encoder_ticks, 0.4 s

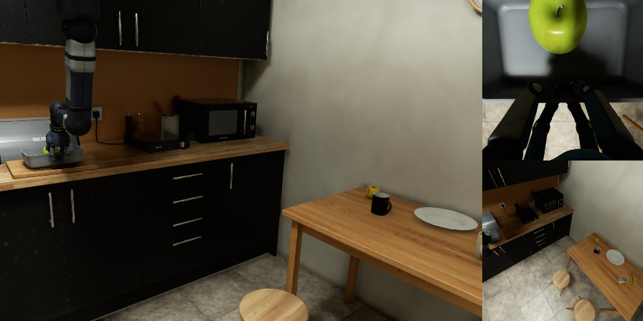R joints 5 7 96 5 -82 131, 428 -45 977, 35 -4 -94, -73 -64 -24, 4, tips 0 -10 146, 10 0 147, -1 10 146, -10 2 146. Torso joints 593. Base. Camera -1311 548 1431, 67 -70 -25, -71 -70 5
2102,2125,3137,2106,1117,3536,4,0,-10,146,10,0,147,-1,10,146,-10,2,146,593,0,0,2048

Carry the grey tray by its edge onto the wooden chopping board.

2099,2121,3138,2117,1127,3528,0,-1,5,138,-13,9,131,9,-5,136,9,-10,134,593,0,0,2048
